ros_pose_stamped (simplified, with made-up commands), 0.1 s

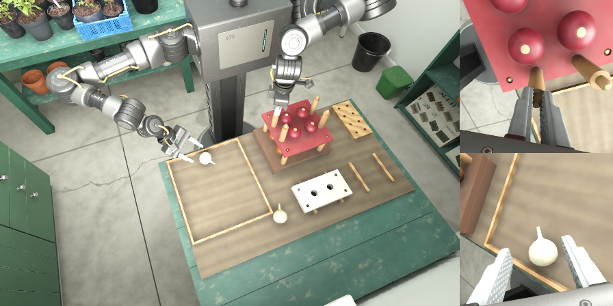R 384 -305 135, 29 58 -76, 54 -76 -37, 58. L 392 23 257, 0 0 -100, 87 -49 0, 10. Base. Camera 910 -359 1068, -45 17 -88, 36 93 0
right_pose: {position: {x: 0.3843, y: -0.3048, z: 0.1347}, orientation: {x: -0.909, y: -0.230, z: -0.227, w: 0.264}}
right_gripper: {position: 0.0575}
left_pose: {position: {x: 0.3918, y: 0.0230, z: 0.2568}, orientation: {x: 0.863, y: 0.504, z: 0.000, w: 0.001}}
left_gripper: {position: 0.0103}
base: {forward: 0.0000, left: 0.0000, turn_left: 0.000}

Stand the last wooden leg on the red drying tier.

right_pose: {position: {x: 0.3848, y: -0.3045, z: 0.1351}, orientation: {x: -0.909, y: -0.230, z: -0.227, w: 0.263}}
left_pose: {position: {x: 0.3926, y: 0.0246, z: 0.2567}, orientation: {x: 0.863, y: 0.505, z: 0.001, w: 0.001}}
left_gripper: {position: 0.0253}
